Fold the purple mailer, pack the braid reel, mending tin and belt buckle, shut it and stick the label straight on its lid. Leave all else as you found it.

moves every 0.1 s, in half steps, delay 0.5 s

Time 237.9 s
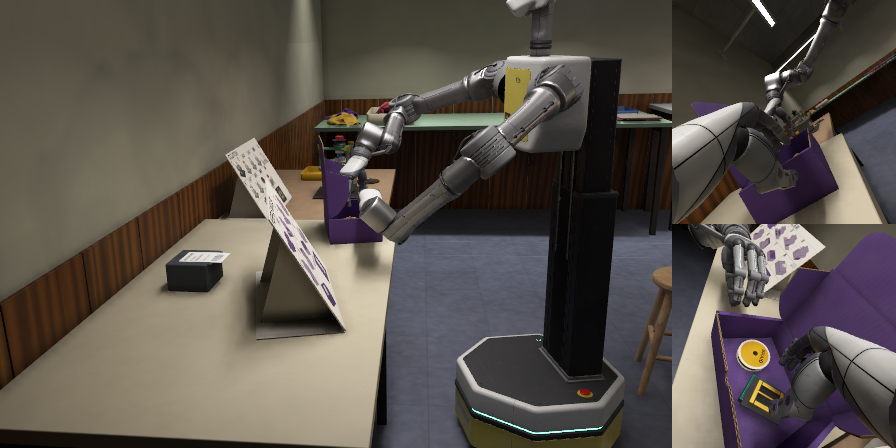C516 R511623758500600499433499426056t513515634i525586635m507587635r489587631e561562859 L522628716494570572506572431040t514477634i525421635m507421636r489421631e590568631

R491386469501528502500e476430453
R487384479498530507500
R484384482498530507500
R477392484497530505500
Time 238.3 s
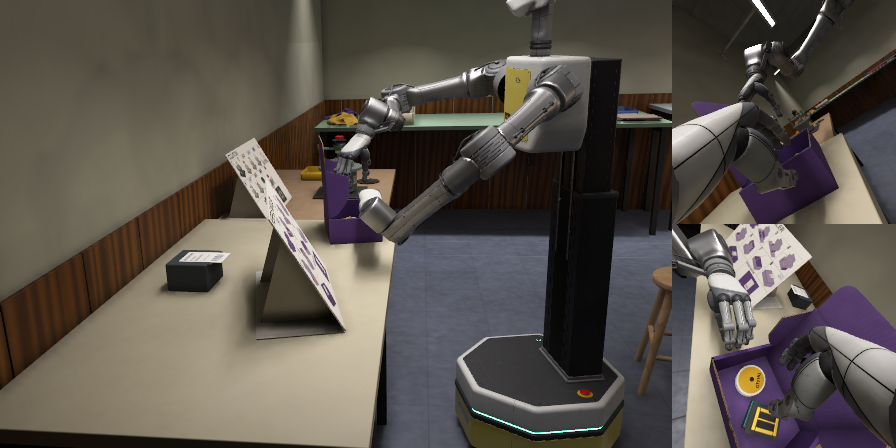C516 R513600744506600504421508439056t513515634i525586635m507587635r489587631e553551846 L522629716494569572506572431040t514477634i525421635m507421636r489421631e590568631

R464404485497532505500
R438432493499536502500
R410460499500536500500e491470440
R406488505501532498500e492482446
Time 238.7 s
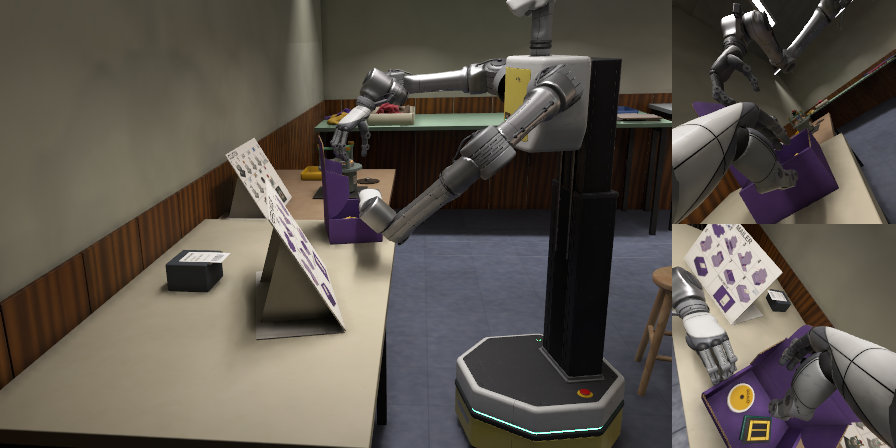C516 R510580740504600502411504455056t513515634i525586635m507587635r489587631e549538838 L522628716494569572506572431040t514477634i525421635m507421636r489421631e590568631

R418500505501528498500 Le497506505
R450504506500518500500
R481504506
hold
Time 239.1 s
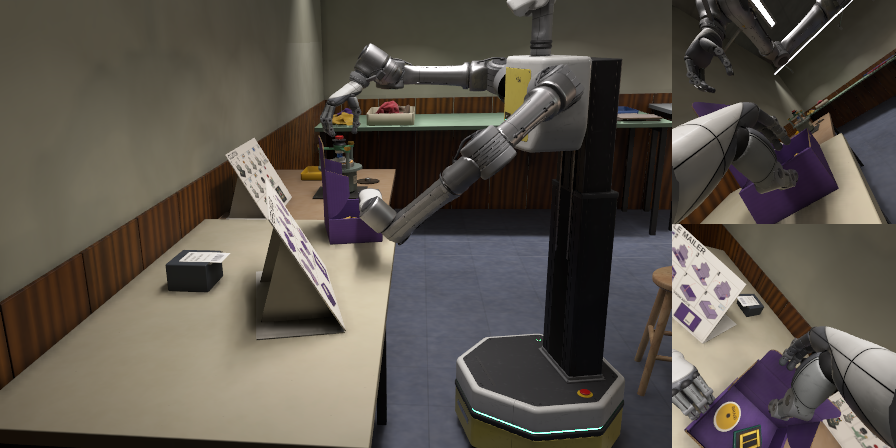C516 R497565737503600500403503478056t513515634i525586635m507587635r489587631e547529828 L522628716494569572506572431040t514477634i525421635m507421636r489421631e590568631

hold
R503500503501500502500
hold
R501506502t500502500i500497500m500497500r500497500 L503504503
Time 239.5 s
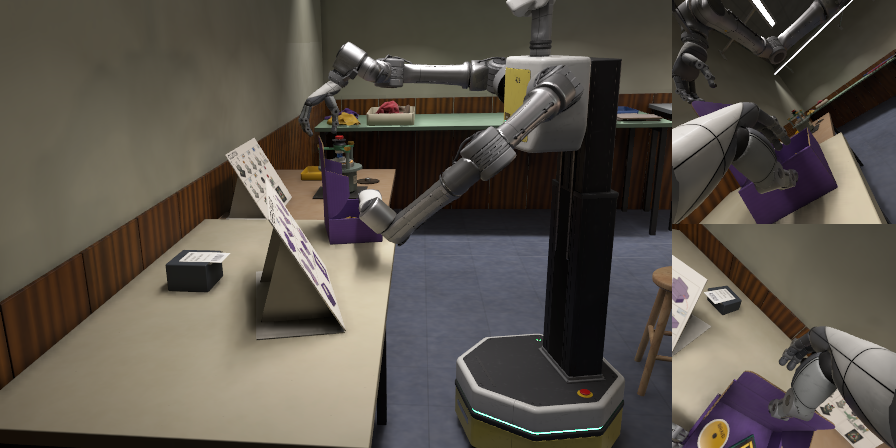C516 R485566737506600500401506491056t513515634i525586635m507587635r489587631e546528821 L522628716494569572506572431040t514477634i525421635m507421636r489421631e590568631

R501522504t501506500i500494500m500494500r500494500 L504518505
R504536505t501509500i500491500m500491500r500491500 L504530507
R504540505499500498500t502510500i500495500r500494500 L504528505
R503538503t501504500i500495500m500495500r500495500e499520498 L502522501
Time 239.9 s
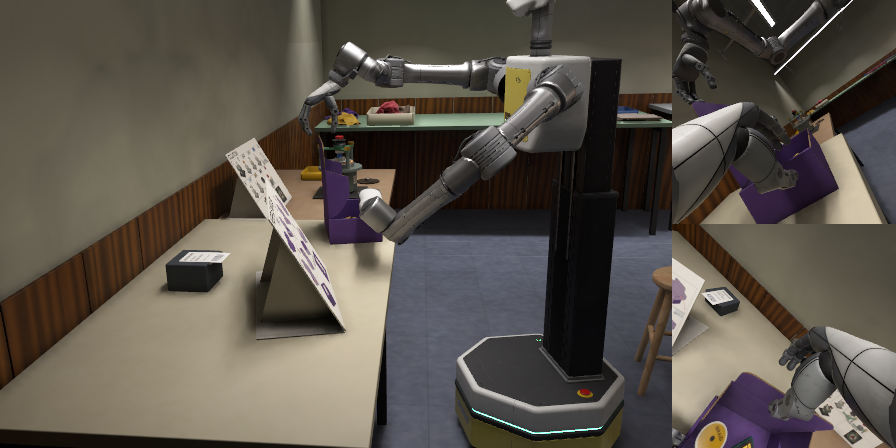C516 R486566738504600501400504491056t513515634i525586635m507587635r489587631e546528821 L522628716494569572506572431040t514477634i525421635m507421636r489421631e590568631

R505538503t501503500i500496500m500496500r500496500e498518499 L502518501
R507532502t500504499i500496499m500498499 L502516501
Rt500499500i500499500m500499500r500499500 Lm500503500
R501504502t500501500i500499500r500499500 Lm500505500
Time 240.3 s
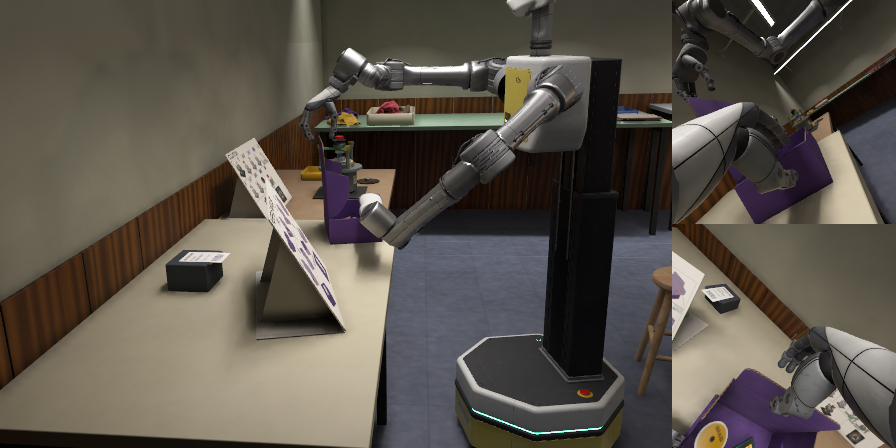C516 R486572738505600501400505491040t514523634i525579635m507579635r489579631e546532822 L523633717494569572506572431040t514477634i525421635m507421636r489421631e590571633

Rt501510498i500494499m500497500 L504510505i500504500m500506499
Rt500501500i500499500m500499500 Lm499507499
Rt500504500i500497500m500498500r500496500 Lm499508499
Rt499497501i500501501m500499500r500498500 Li499505499m499509499
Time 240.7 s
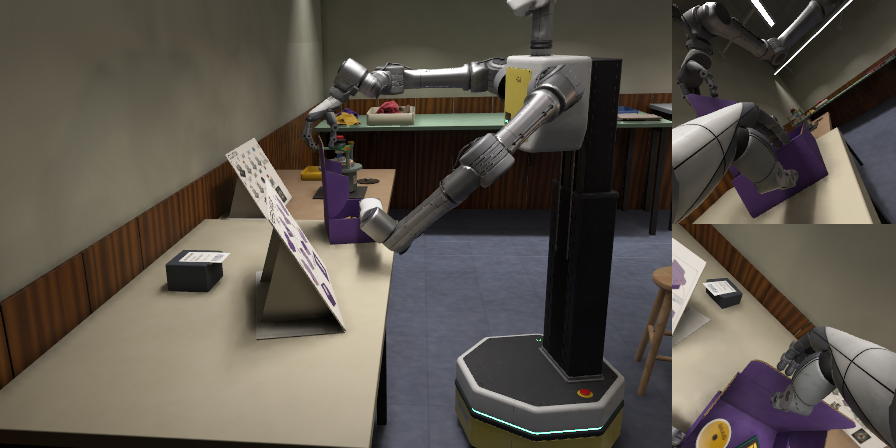C516 R486578738505600501401505491033t515526634i525575635m507576635r489576631e546535822 L523635716494569573506573432043t514477634i525419636m507417636r489421631e590573634

Rt500502500i500496500m500496500r500495500 Li499505499m500510499
Rt500503500i500496500m500495500r500495500 Li499506499m500510499
Ri500495500 Lm500511499
Ri500496500m500495500r500495500 Lm500511499
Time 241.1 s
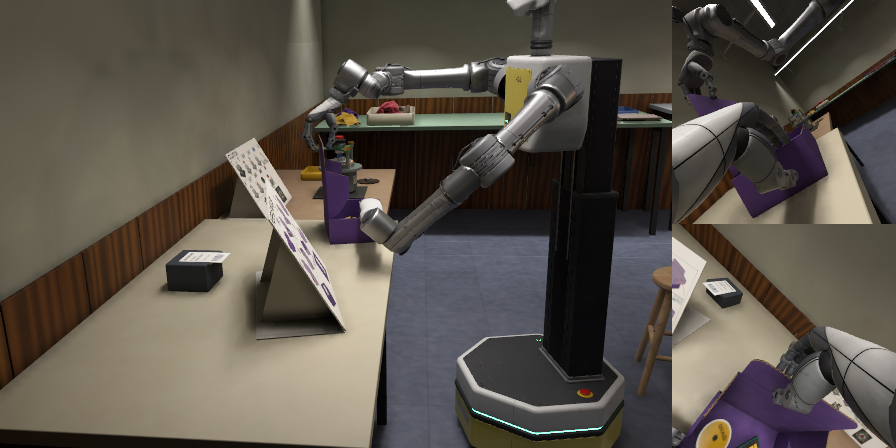C516 R486578738505600501401505491027t515530634i525572635m507574635r489575631e546535822 L523635716494568573506573432043t514477634i525419636m506417635r489421631e590573634

Rt500503500i500495500m500495500r500495500 Lm500512499
Ri500495500m500495500r500495500 Li500505500
Rt500503500i500495500m500495500r500495500 L503512503496500499500i500505500m500512498
Rt500503500i500495500m500495500r500495500 Lm500513498
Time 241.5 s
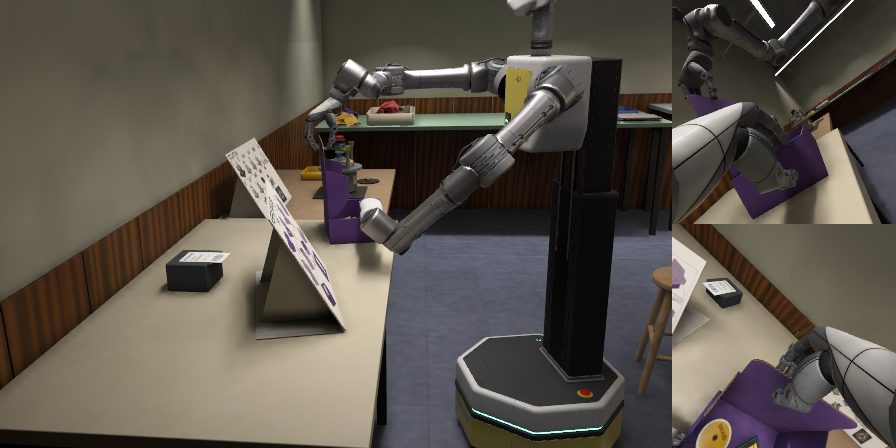C516 R486578738505600500401505491020t516532634i525568635m507569635r489569631e546535822 L523635717494568573506573432042t514477634i524420635m506418636r489421631e590573634

Rt500503500i500495500m500495500r500495500 Lm500513497
Rt500503500i500495500m500495500r500495500
Rt500503501i500495500m500495500r500496500 Lm499514497
Rt501503501m500496500
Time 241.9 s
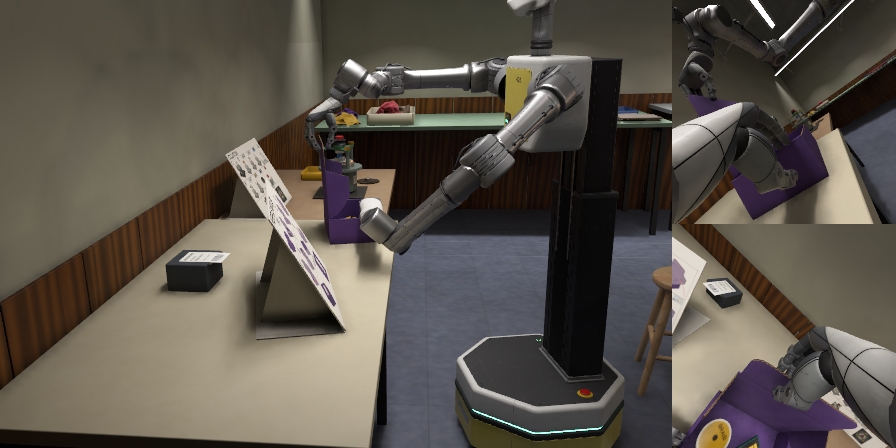C516 R486578738505600500401505491011t516535634i525562635m507564635r489563631e546535822 L523635717494568573506573432041t514477634i525421636m507419636r489421631e590573634

Rt501504500 Li500504499m499514496
Rt501506498i499496498m500499499r500497500 Lm500515496
Rt501513495i498492497m499497498r500495500
Rt502520492i497489495m499495497 Lm500515496
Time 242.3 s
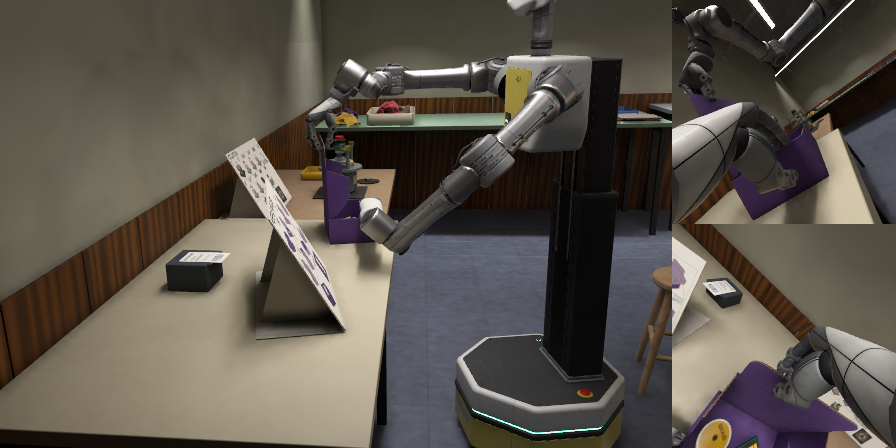C516 R486578738505600500401505491002t517538634i525557636m507557635r489557631e546535822 L523635717494568573506573432041t514477634i525422636m507419636r489421631e590573634

Rt502520492r500496498
Rt502520493i498489496m500495498r500495497
Rt502520493 Lm500516496
Rt502520493r500496498 Li500503500
Rt502520492
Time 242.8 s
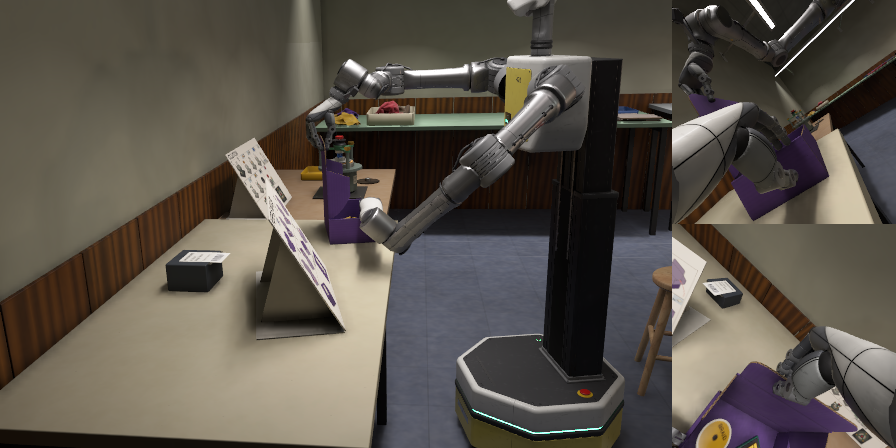C516 R486578738505600500401505491000t517540634i525555635m506556635r489555632e546535822 L523635717494568573505574432040t514477634i525422635m507420636r489421631e590573634

R505500503500502506500t502520492 Li500502500m499516495
R516502504499502517500t502520492
R524506505498500528500t501520492 Lm499517495
R531508506498500534500t501520493
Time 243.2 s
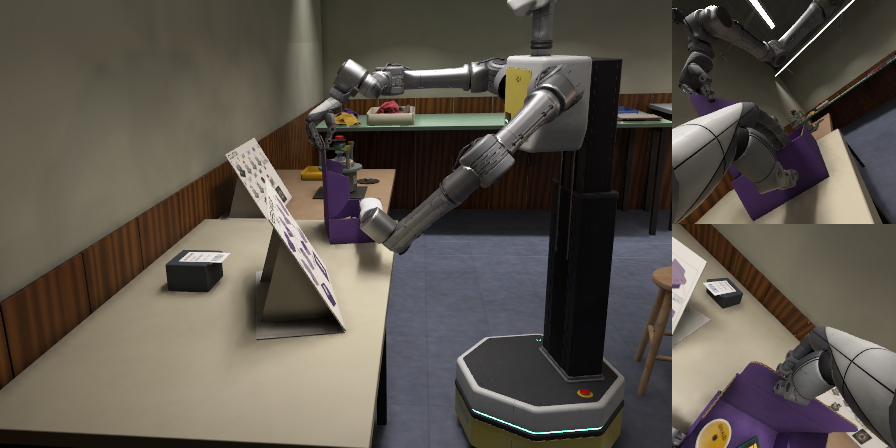C516 R486578738505600500401505491000t517540634i525554636m506555635r489554632e546535822 L523635717494568573505574432040t514477634i525422635m507420636r489421631e590573634

R533512505497500538500t501520493
R533516505497500538500t501520493r500495498 Li500501499
R530520504497500538500t501520492e506532519 Lm500517495
R528526504498500536500t501520492e505536511 Li500501500
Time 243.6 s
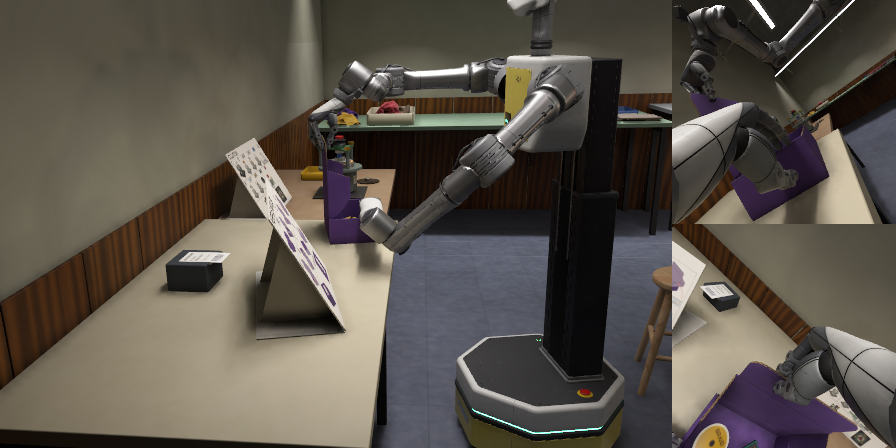C516 R488578738494600500401494492000t517540634i525554636m506555635r489555632e547537826 L523635717494568573505574432040t514477634i525422635m506420635r489421631e590573634

R526532505498500536500t501519493i497489495r500494497e507544508
R524538503496502537500t502519493r500495498e507552504 Lm500517495
R520544503496502537500t502519493r500495498 Li500500501
R516550504498500536500t502518493 Lm500518495
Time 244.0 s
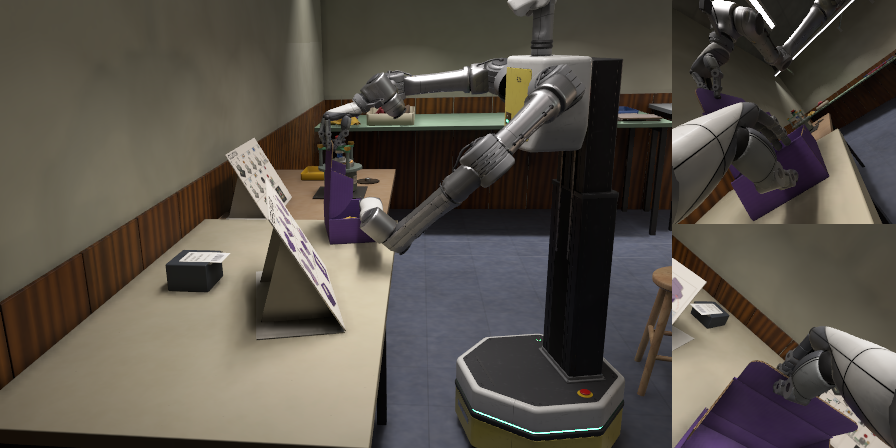C516 R494578739467594497406467492000t517541634i525554636m506555635r489555632e548543831 L523635717494568573505573432039t514477634i525422635m506420635r489421631e590574634

R513550502499500538500t501517494
R511554503498500536500t501516494e509550489
R507554502496502537500t501515494 Li500500499
R502552501496502537500t501516494 Li500499499
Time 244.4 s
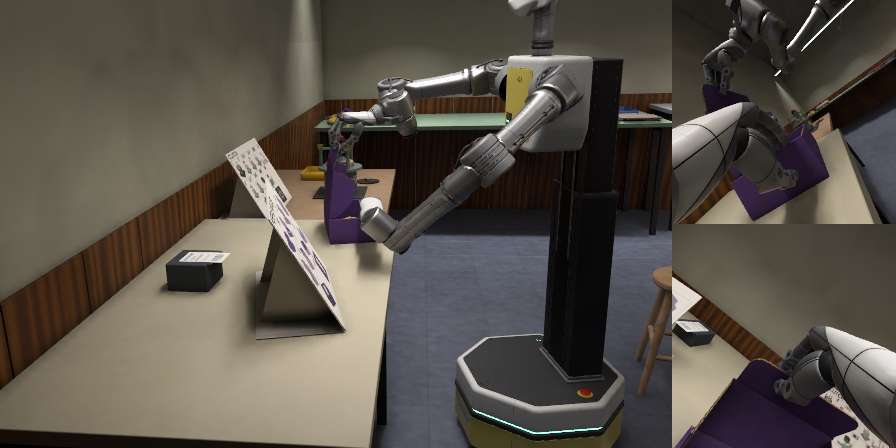C516 R499581739443582495418443494000t517543633i526556636m507557636r489557633e549550832 L523635717493568573505573432039t514477634i525422635m506420635r489421631e590574634

R502548501498500536500t501517493
R502542501498500534500t502518493r500495498e509538481
R502536501498500528500t502518493
R499528502500500513500t502518493r500494497 Lm500519495
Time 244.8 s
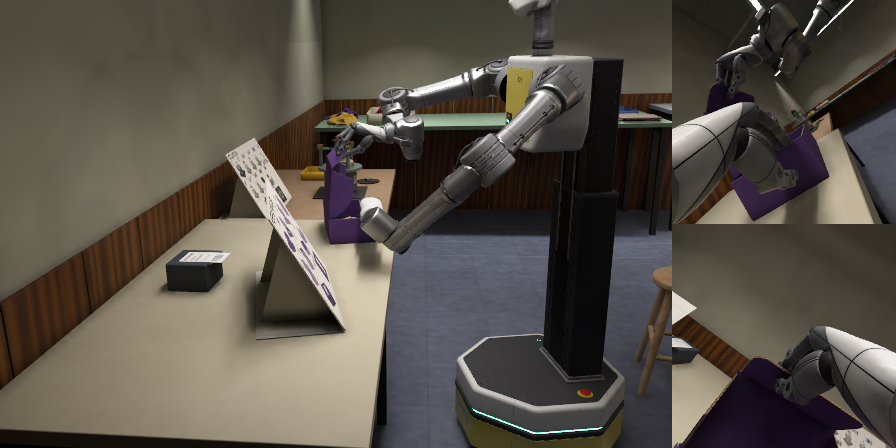C516 R501588739421561493439421495000t517542633i526557636m507558636r489557633e551559831 L523635717494568573505573432040t514477634i525422635m507420635r489421631e590574634

R496516501501500496500t502518493 Li500499501
R494500502501500477500t502518493m499491496
R492488502504500463500t502518493
R492482502504500457500t502518493e491462519 Lm499519494
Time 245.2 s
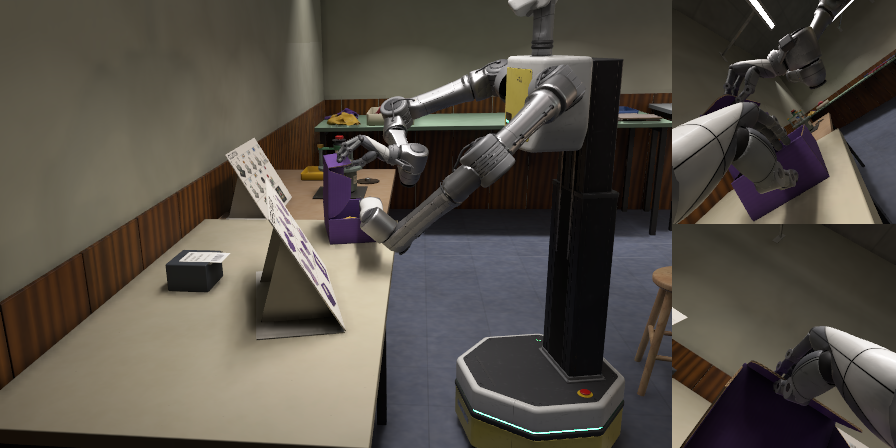C516 R502591739409541492459409497000t517542634i526558637m507558636r488557633e552567827 L523635717493568573505573432040t514477634i525422635m506421635r489421631e590574634

R492482502504500463500t502518493r501495498
R496492501501500477500t502518493 Li500501500
R498502501501500489500t502518493m500493497
Rt502518493
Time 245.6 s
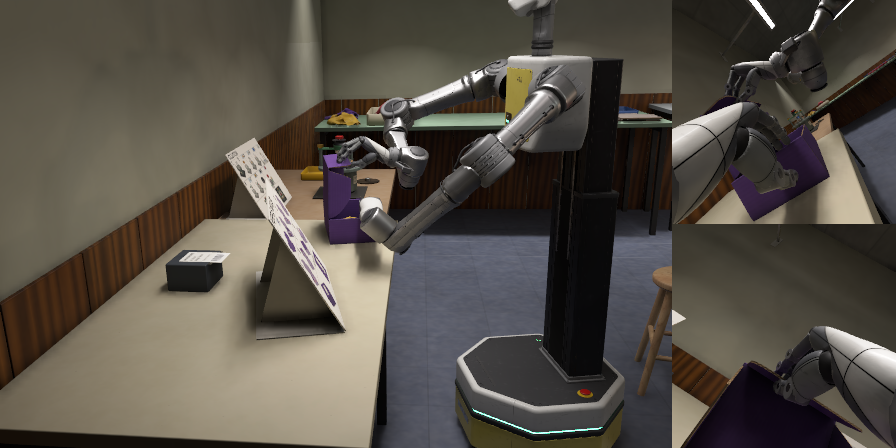C516 R501590739415552493448415496000t517542634i526558637m506558636r488557632e552565829 L523635717494568573505574432040t514477634i525421636m507420636r489421631e590574634

Rt502519493 Lm500519494
R499502502501500496500t501511496i498492497m500496498r500497499
R499494502502500485500t500502500i500499500m500499500r500499500
R498486501502500479500t500499500i500501500m500501500r500501500
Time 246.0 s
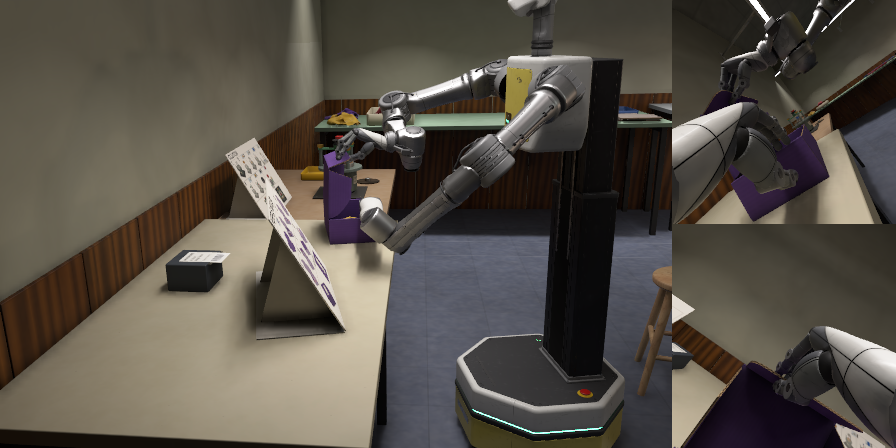C516 R501588739422563493437422495000t517542634i526557636m506557636r489557632e551561831 L523635717494568573505574432040t514477634i525421636m506421635r489421631e590574634

R501482502503500476500 Li500501499m500520494
R505478503502500479500t500500499i500502500m500501500r500501500
R509474502501502481500t500499500i500501500m500501500r500502500e494472502
R510470497501502481500t499496500i500504500m499504500r500504500 Li500501500
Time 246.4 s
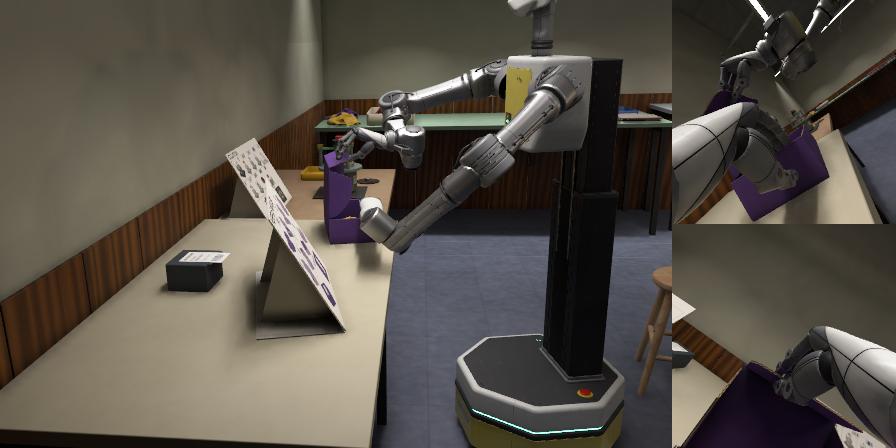C516 R501587739426567493433426494001t517540634i526558637m506558636r489557633e551560831 L523635717494568573505574432040t514477634i525421636m507421635r489421631e590574634

R505466488502500479500t499492500i500511500m500509499r500508499
R496466480502500472500t498489500i499513499m500511499r500513500 Lm499520494
R486460475503500468500t498488500i499512499m500512500r500509499
R478458475504500463500t498488500i499510499m500511500r500512499
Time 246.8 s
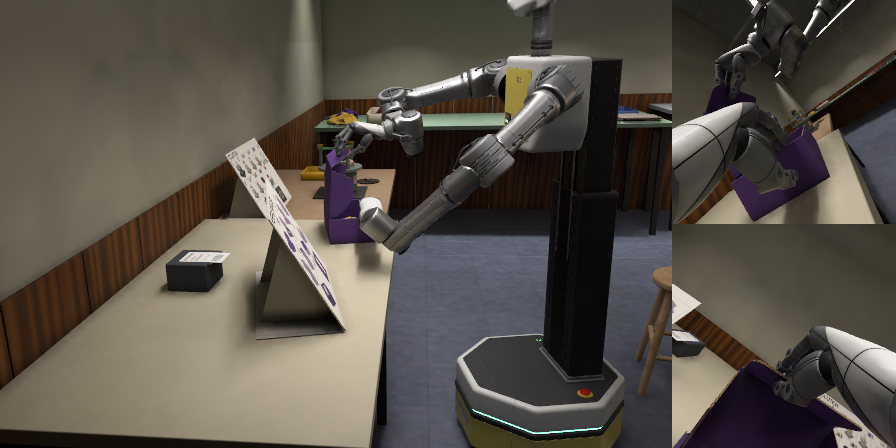C516 R502584740436576494424435494003t517540634i526559637m506559636r489558633e550555832 L522635717494568573505574432040t514477634i525421635m507421635r489421631e590573634

R474458483503500462500t498488500i500510500m500511500r500512499e491448476 Lm499520494
R472464491503500460500t498488500i500511500m500511500r500514500e492446479
R468470499503500460500t498488500i500511500m500511500r500513500
R460480499503500462500t498489500i500511500m500511500r500511500 Li500501501
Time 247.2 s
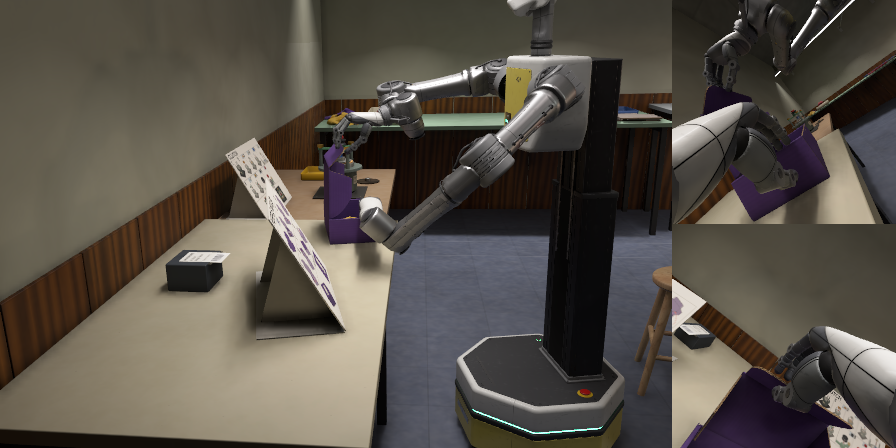C516 R502577736451587496413451493026t515529634i525571636m506570635r489570632e548548829 L522635717494568573505573432040t514477634i525421635m507421635r489421631e590573634

R449492496503500462500t498489500i500511500m500511500r500511500
R441506497501500462500t498489500i500511500m500511500r500511500
R439518497502500466500t498489500i500511500m500511500r500511500 Li500501500
R448518499501500475500t498489500i500511500m500511500r500511500
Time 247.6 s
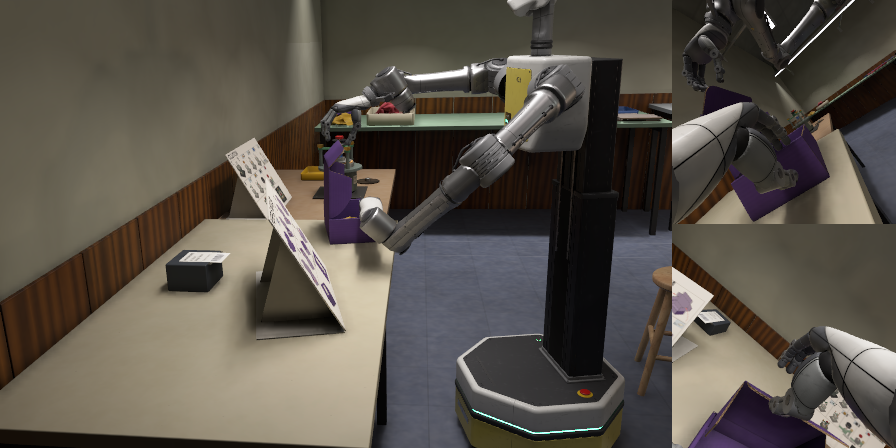C516 R497571733477597498403477492053t513515634i525584636m506584635r489585631e547538825 L523635717494568573505574432040t514477634i525421635m507421635r489421631e590574634

R473512500500500487500t498490499i500510500m500511500r500510500
R492504502t499495500 Li500501499
Rt500499500
Rt500502500
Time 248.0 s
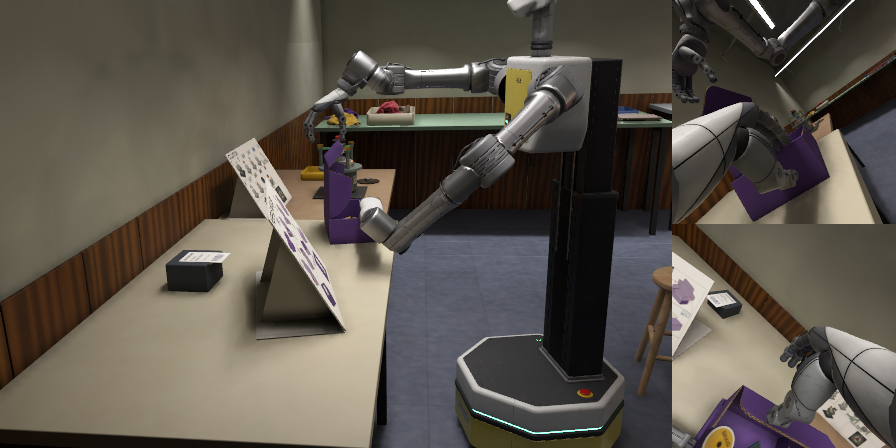C516 R487571733505600501400505492081t510501634i525598636m506598635r489599631e546534816 L523635717494568573505574432040t514477634i525421636m507421635r489421631e590574634

hold
hold
Lm499521494
hold
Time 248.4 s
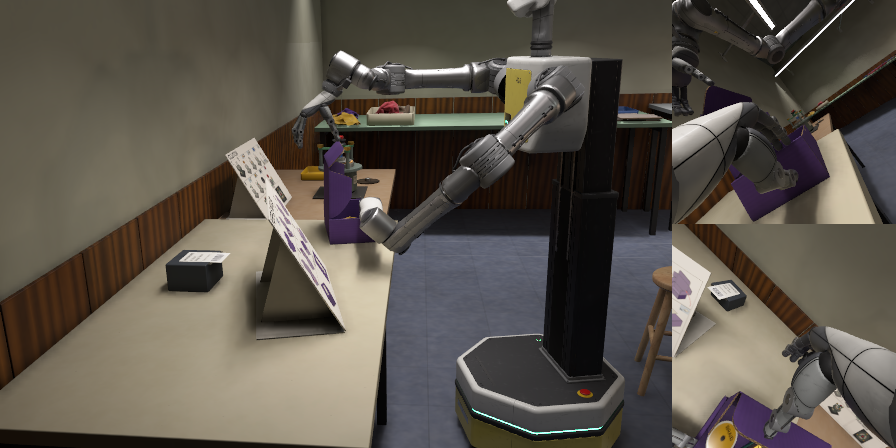C516 R483573732511599501401511492100t509492634i525608636m506609635r489609631e546534813 L523635717494568573505574432040t514477634i525421635m507421635r489421631e590574634

hold
hold
hold
hold
hold
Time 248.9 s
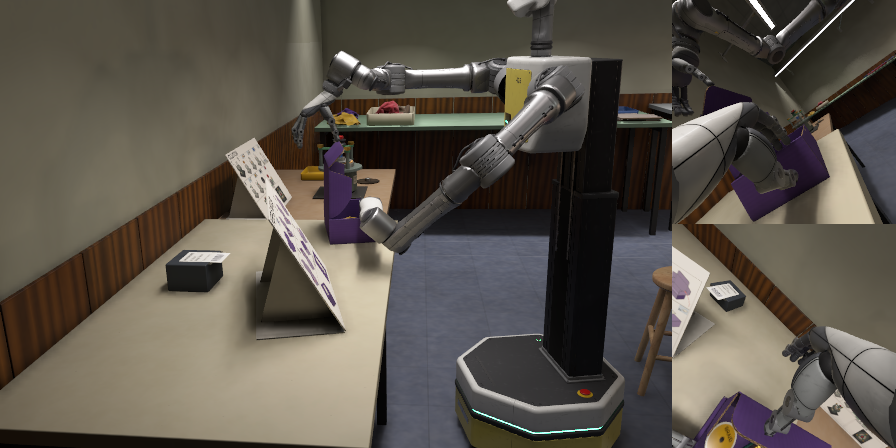C516 R483573732510599501401510492099t509494634i525608636m506609635r489609631e546534813 L523635717494568573505574432040t514477634i525421635m506421635r489421631e590574634

R499518498 Lm500521493
R501534496500498500500
R508536498
R520524503
R535518506e499508517 Li499501501
R546518507
R552520508
R554522507 Li500501500
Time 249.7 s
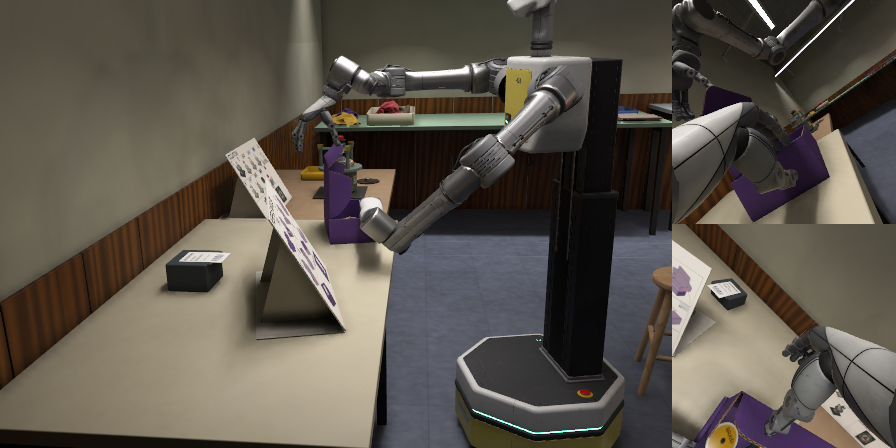C516 R484578731510599501401510491099t509494634i525608636m506609635r489609631e546537813 L523635717494568573505574433040t514477634i525421635m507421635r489421631e590574634

R554528507
R556536504t500499500
R556540504 Li500501499
R554544505
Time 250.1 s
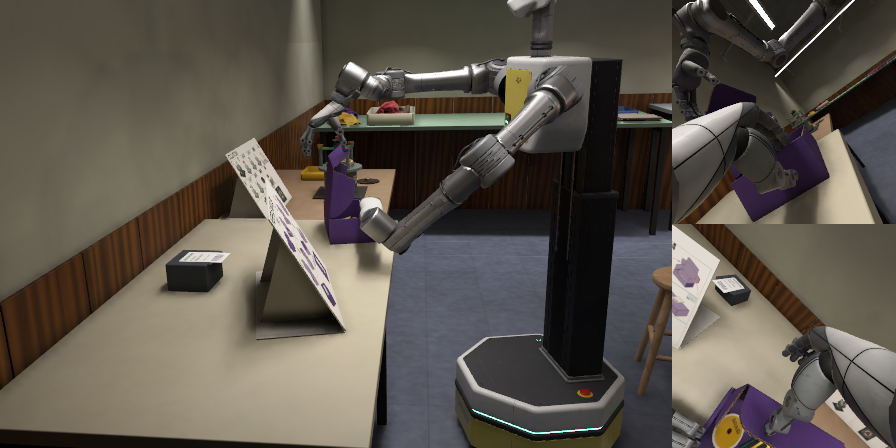C516 R492582732510600501401510491098t509494634i525608636m506609635r489609631e546540818 L523635717494568573505574433040t514477634i524421636m507421635r489421631e590574634

R550548506
R545554505t500499500e507534508
R539558505t500499500e507532508 Li501501500
R533560505499500502500
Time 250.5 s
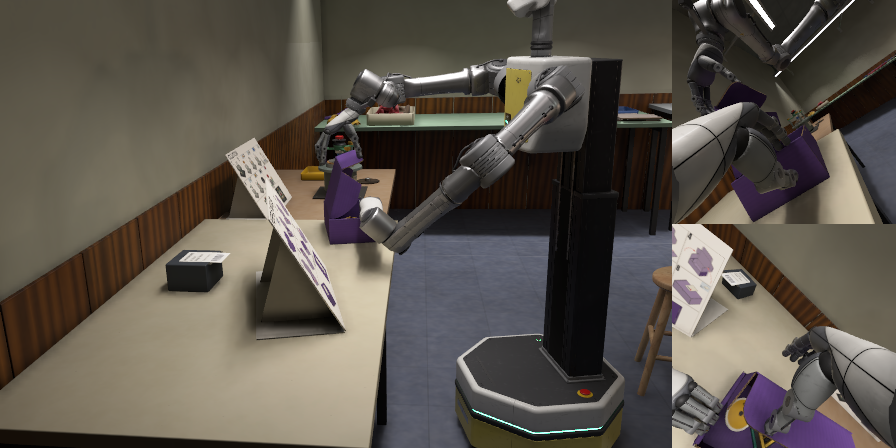C516 R503589733510600501401510491098t509494634i525608636m506609635r489609631e547545822 L523635717494568573505574432039t514477634i524422636m507421635r489421631e590574634

R520566505498500509500
R505564503498500515500
R490560501t500503501
R479550500
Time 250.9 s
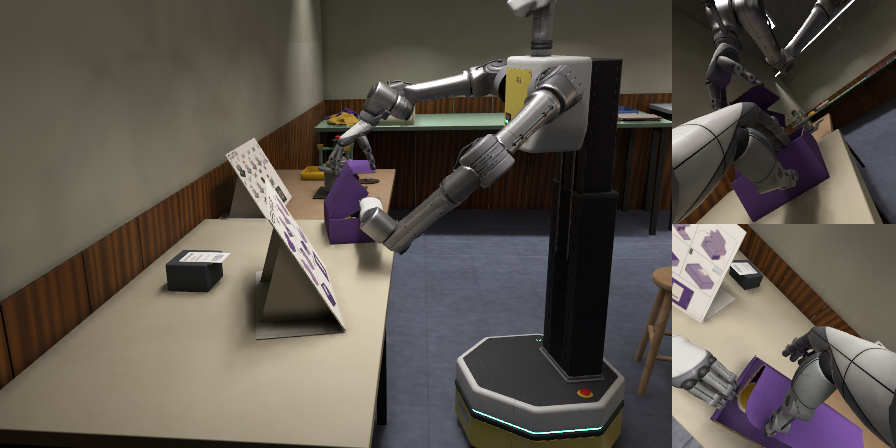C516 R513599734510600501401510491100t509492634i525608636m506609635r489609631e548551825 L523635717494568573505574432039t514477634i525422635m507421635r489421631e590573634

R479532500500500500500t501506501 Li499500500
Rt501508502
Rt501509501
Rt501509501
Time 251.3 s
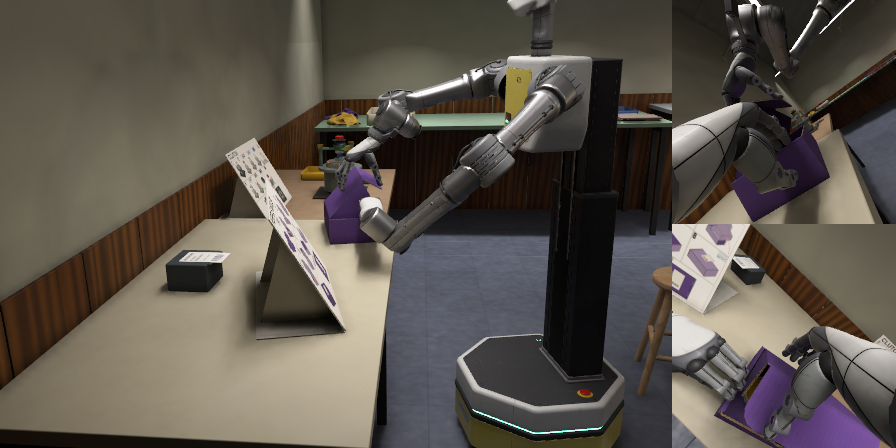C516 R514612734503600500400503491104t509489633i525608636m506609635r489609631e550560826 L523635717494568573505574432039t514477634i525422635m506421635r489421631e590574634

hold
Rt501507502
hold
Rt501506502
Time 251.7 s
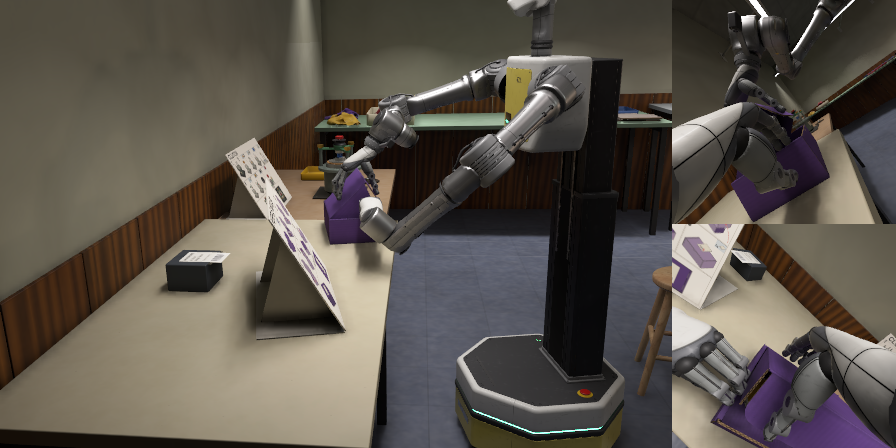C516 R512616734504600500400504491101t509491633i525608636m506609635r489609631e551562825 L523635717494568573505574432039t514477634i525421635m506421635r489421631e590574634

R505514503500500506500 Lm499520494
R511534503500502513500e507522502
R518544503499502519500t501505501 Li501501500
R516542504498502521500
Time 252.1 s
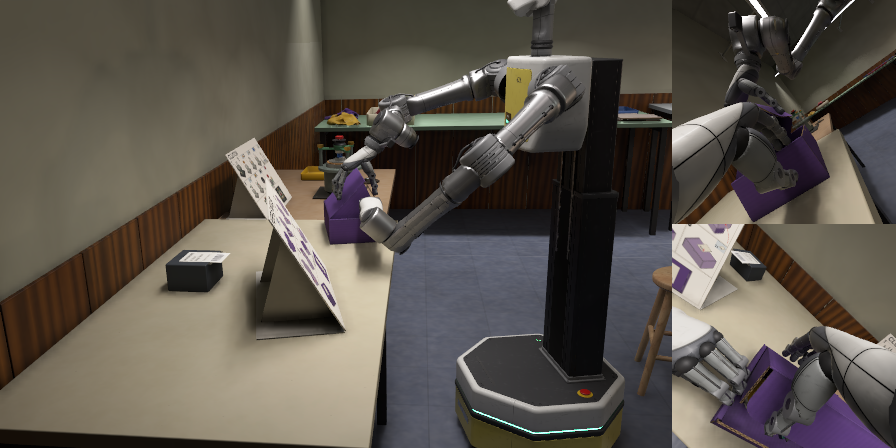C516 R512616734504600500400504491099t509494633i525608636m506609635r489609631e551562825 L523635717494568573505574432040t514477634i525421635m506421635r489421631e590574634

R516536504498500521500
R515530502497500520500t501504501
R513524500500500513500m500499500
R506514500499500504500m500497500
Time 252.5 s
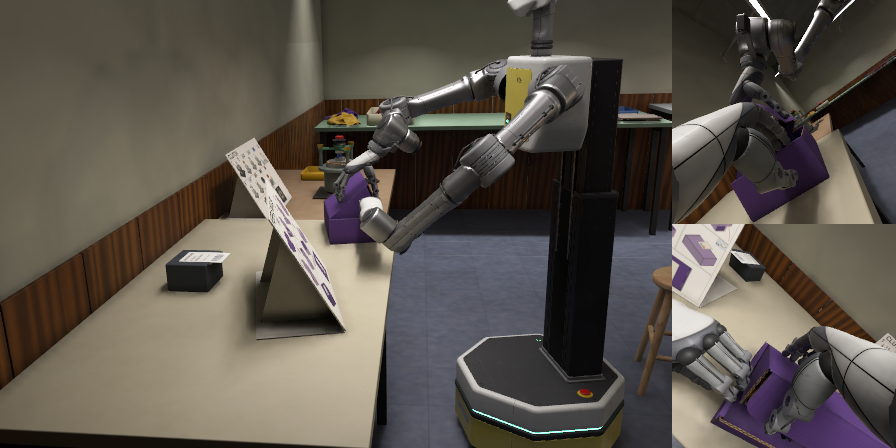C516 R514621734497600500400497492098t509495634i525608636m506609635r489609631e552566825 L523635717494568573505574432040t514477634i525421635m506421635r489421631e590574634

Rt501504501i499496501 Li499500500
Rm501495501 Lm501520493
Ri499495501
R501506502500500494500t501504501i500494501m501494501
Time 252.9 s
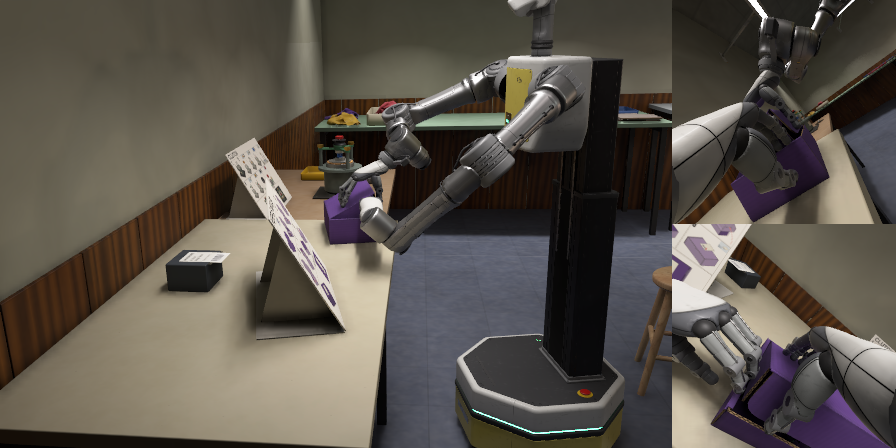C516 R516626735483598499402483493101t509494634i525612635m506612635r489609631e554572826 L523635717494568573505574432039t514477634i525422635m506421635r489421631e590574634

R498506501501500489500 Lm499520494
R498508501502498487500i500494501m500494501
R498510501502498487500m500494502
R498510501501500489500i500495501
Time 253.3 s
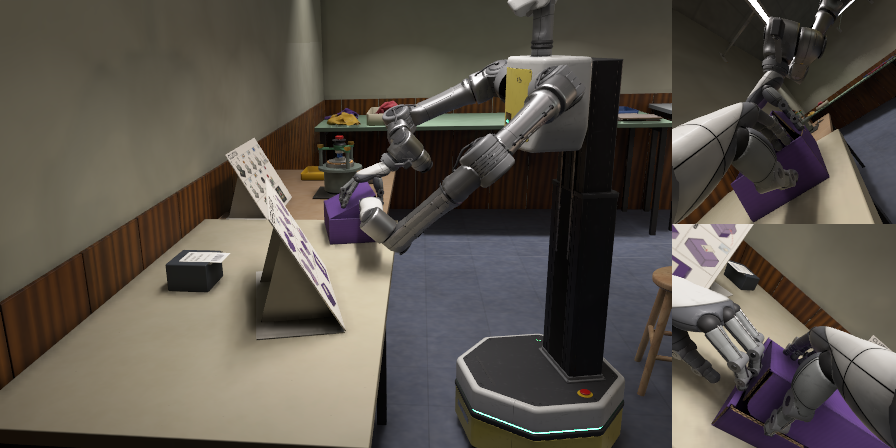C516 R516626735482598498402482493101t509494634i525611635m506611635r489609631e554573826 L522635717494568573505574432040t514477634i525421635m507421635r489421631e590574634

R500508500500500492500m501494502
hold
hold
R509502508
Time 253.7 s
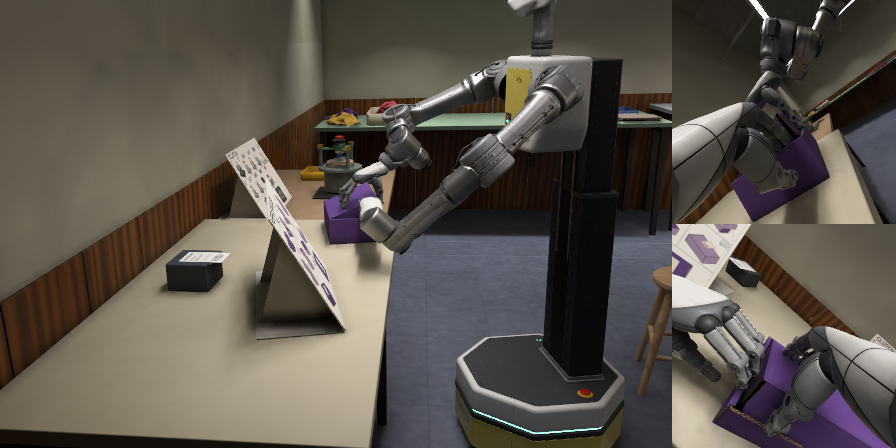C516 R516626735488599499401488492099t509493634i525608635m506609635r489609631e554572826 L523635717494568573505574432040t514477634i524421635m506421635r489421631e590574634

R515494514500500492500e498488515 Li501501501
R520488517501500489500i499497501
R526484517501500489500t500499500i499498501m499493501 L504512501
R533482513501500489500t500497499 L503500497i500501499
R540482507501500489500t500496499 L504486493
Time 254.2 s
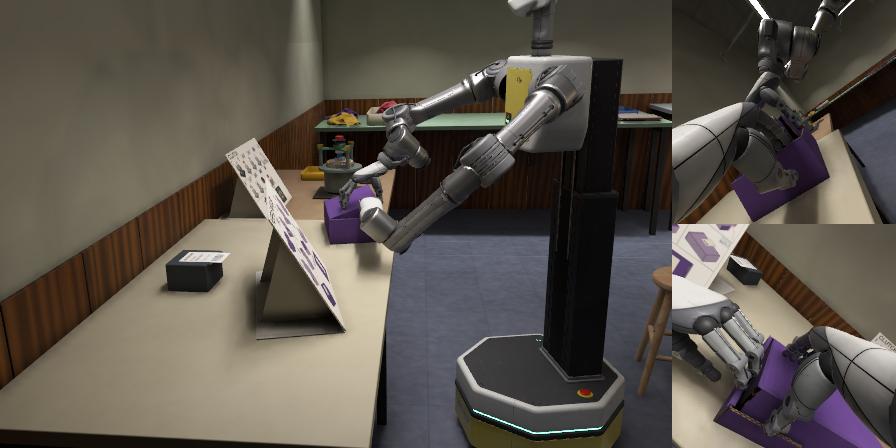C516 R516626735488599499401488492099t509493634i525608635m506609635r489609631e554572826 L523635717494568573505574432040t514477634i524421635m506421635r489421631e590574634

R542482502502498487500i500500501m499496500 L505470482
R542486502502500485500i500501500 L507456475m500503499
R532500503501500481500i500502499 L510440470i500499500m500486504
R522518504501500481500m499500499e499500498 L511432466m500483505
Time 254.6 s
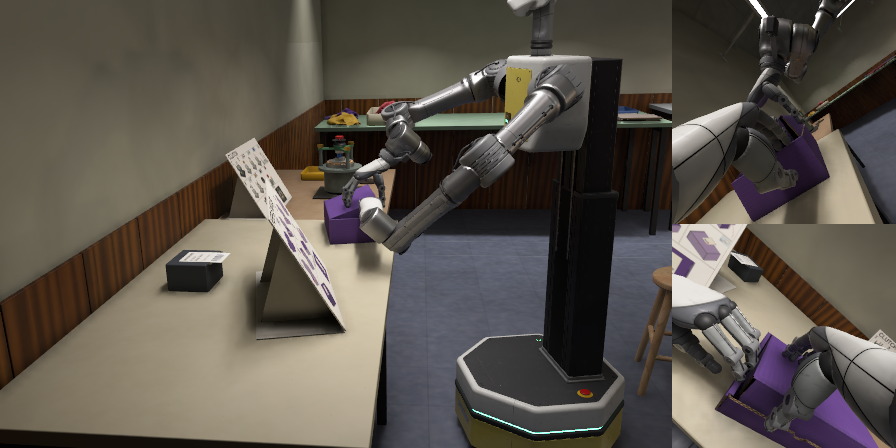C516 R520623738493600499401493492094t510497634i525606636m508608636r489609631e554569830 L523635717494568573505573432039t514477634i525421636m507421635r489421631e590573634

R512530505501500483500 L508434464m500487503
R507532504502500487500m500499500 L508444471
R505526503502500491500m500499500 L506468484m500497501
R505520503 L503486495
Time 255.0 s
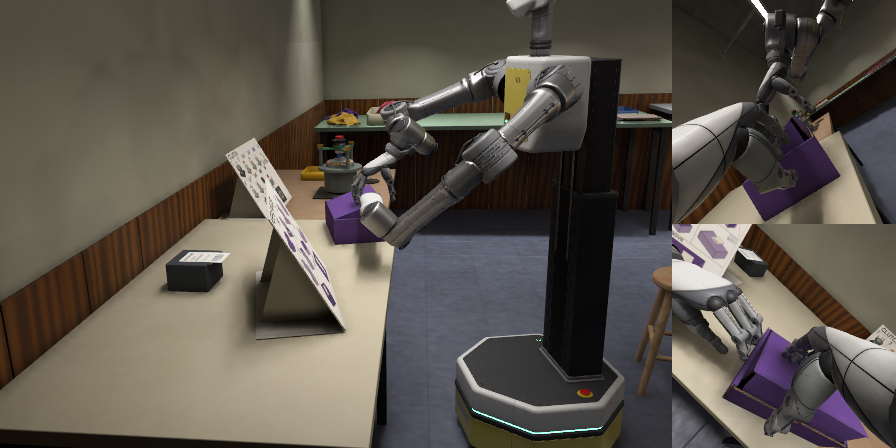C516 R529621738504600500400504492096t509494634i524607636m506606636r489609631e554569830 L524627712494569572506572431032t514477634i525422635m506435632r489421631e592566628

R503512503499500498500m500499500
Rm500500501
L503500503
hold
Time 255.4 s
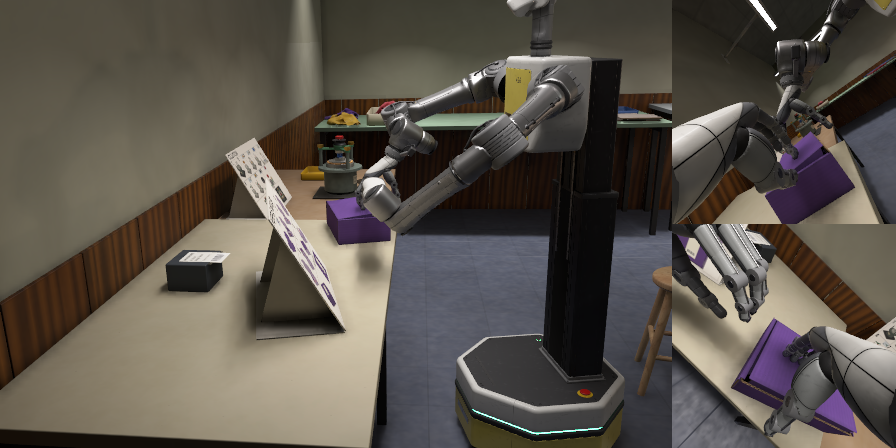C516 R531627739513599501401513492098t509494634i524608635m506608635r489609631e554570830 L525616706494570572506572431039t514477634i525421635m506422635r489421631e596559622

hold
Rm500501501
R502502501t500502500i500498500m500497501r500499500 L505498503t500502500i500498500m500499500r499498500
R501492504t501506500i500494500m500494501r500495500 L526490505496492499500t499505500i500495500m500495500r499495500e521480479
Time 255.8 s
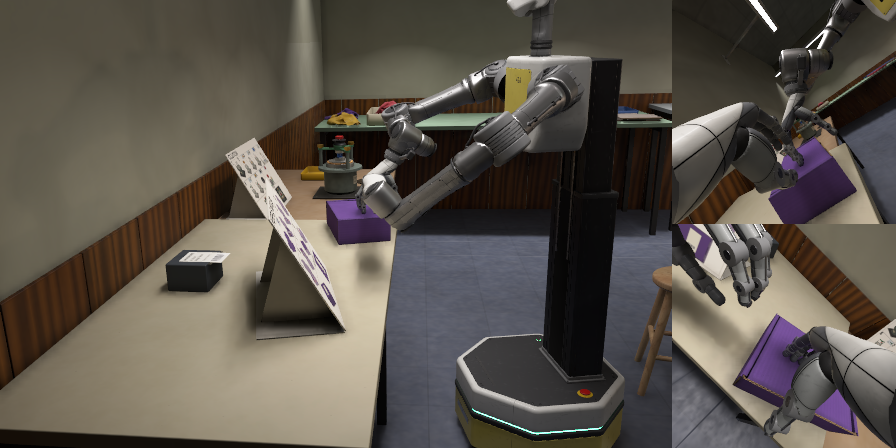C516 R531627739512599501401512492098t509493634i524608635m506607635r489609631e554571830 L525615706494569572506572431040t514477634i525421635m506421635r489421631e596559622

R498478509499498496500t501509500i500491500m500490500r500492500 L553482509489484497500t499509500i500492500m500492500r500492500
R493468527498490501500t502510500i500490500m500488500r500490500 L584470515482478497500t499508500i500492500m500491500r500492500
R484466546497480503500t502510500i500490500m500489500r500489500 L601464518480474497500t499506500
R474466566495470506500t502511500i500489500m500489500r500489500e511460586 L594468516482474497500
R467462579494464508500t502511500i500489500m500489500r500489500e520454603 L575476513487480498500
R463462586495462510500t502510500i500495500m500495500r500490500e528450609 L542486508493490498500
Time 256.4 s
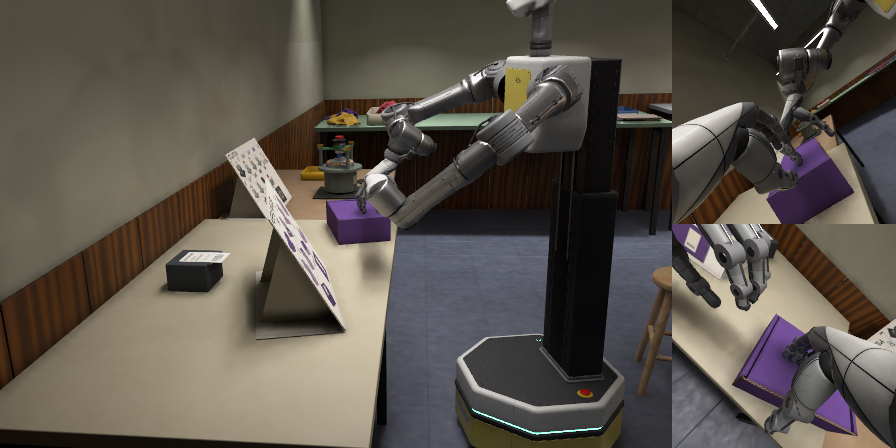C516 R530626739513599501401513491087t510499634i524602635m506602635r489605631e554570831 L529614706491572569511569429048t513481634i525417635m506417636r488416631e601555618

R461462587494462508500t501504500i500495500m500496500r500495500
R463462586494462508500t500503500r500497500 L502498501500500500500
R463460586494462508500t500506500i500495500m500497500 L501500502
R465460587494462508500t500499500i500499500m500499500
